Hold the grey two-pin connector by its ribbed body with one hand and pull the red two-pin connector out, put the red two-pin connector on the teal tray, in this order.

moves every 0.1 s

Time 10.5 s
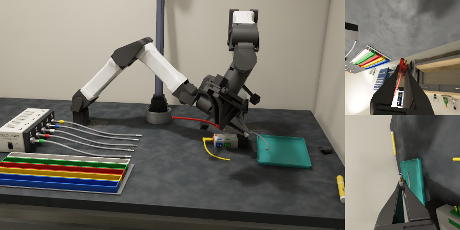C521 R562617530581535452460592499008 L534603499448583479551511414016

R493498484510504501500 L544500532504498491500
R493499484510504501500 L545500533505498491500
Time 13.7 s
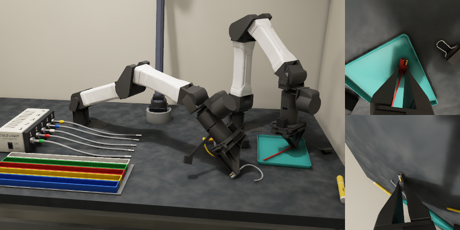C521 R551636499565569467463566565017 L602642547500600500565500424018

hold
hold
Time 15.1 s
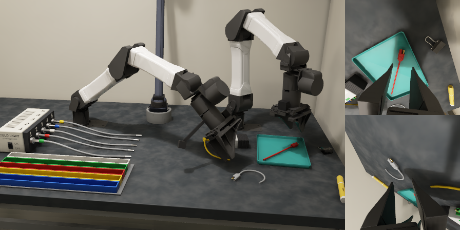C521 R546627509564570469462565566040 L602627548500600500565500424040

R495482507
hold
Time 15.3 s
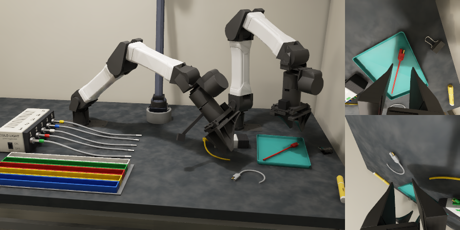C521 R545623511564570469462565566040 L602626548500600500565500424040

hold
R499498501
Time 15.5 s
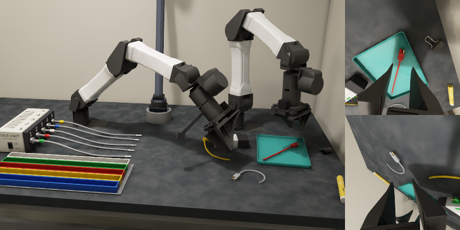C521 R545623511564570469462565566040 L602626548500600500565500424040

hold
hold
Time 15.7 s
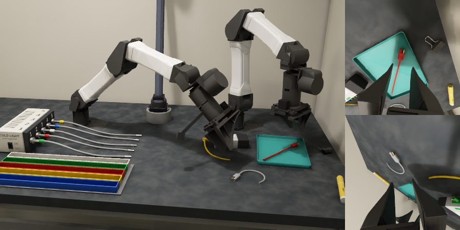C521 R545623511564570469462565566040 L602626548500600500565500424040

R499498500
hold
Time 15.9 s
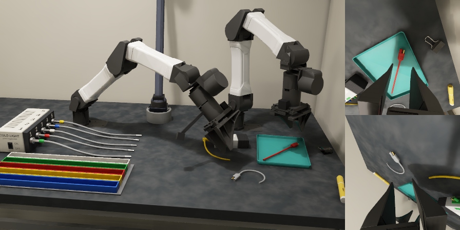C521 R545623511564570469462565566040 L602626548500600500565500424040

hold
hold
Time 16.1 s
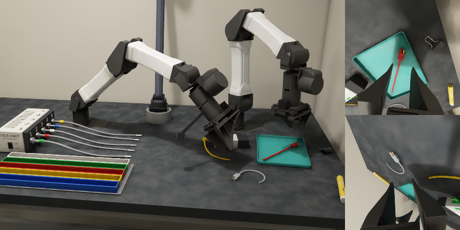C521 R545623511564570469462565566040 L602626548500600500565500424040

done
